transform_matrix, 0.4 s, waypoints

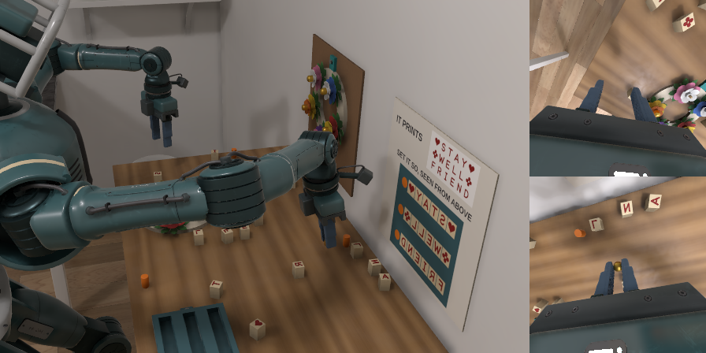R 577 -232 78, 17 -4 -98, -18 -98 0, 15. L 402 326 95, -1 -1 -100, 22 -98 0, 49. Base. Camera 28 -1060 753, 39 79 -48, 90 -43 1
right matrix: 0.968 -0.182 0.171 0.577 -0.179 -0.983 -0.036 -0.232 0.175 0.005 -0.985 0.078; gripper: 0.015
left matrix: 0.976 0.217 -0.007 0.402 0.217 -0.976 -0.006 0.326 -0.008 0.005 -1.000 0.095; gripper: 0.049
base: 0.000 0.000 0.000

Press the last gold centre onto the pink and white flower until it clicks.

right matrix: 0.969 -0.181 0.168 0.541 -0.178 -0.983 -0.033 -0.137 0.171 0.002 -0.985 0.078; gripper: 0.009
left matrix: 0.944 0.330 -0.005 0.390 0.330 -0.944 0.002 0.393 -0.004 -0.003 -1.000 0.102
